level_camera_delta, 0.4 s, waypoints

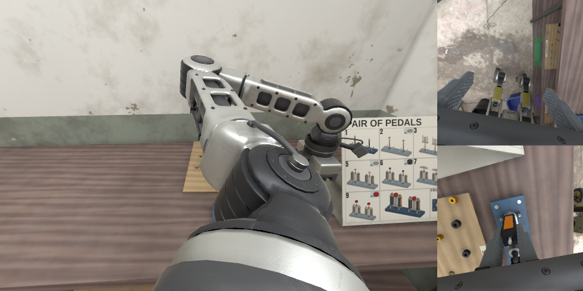R 236 348 349, 0 100 0, 5 0 -100, 21. L -426 97 -84, 0 100 0, 27 0 96, 110. Base. Head -74 32. Camera 454, 0 52 85, 100 0 0

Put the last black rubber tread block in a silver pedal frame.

R500505500500499499490 L500500500 B500500500 E501500
